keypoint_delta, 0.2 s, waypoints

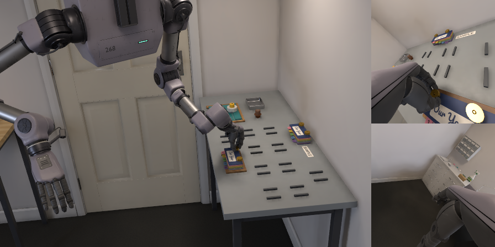R -420 681 949, 0 100 0, 53 0 -85, 96, tips 15 -12 123, 26 105 124, 5 106 125, -16 106 122, -40 102 103. L 148 861 1468, 0 100 0, -62 0 -79, 16, tips 15 -31 124, 22 -61 125, 5 -62 125, -11 -40 64, -27 -38 57. Base. Camera 1709, -4 45 89, 100 8 0

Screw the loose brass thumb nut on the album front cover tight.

R500500501 L500500501503499520496499481t503469487i499514494m500513493r500500497l500500499 B500500500
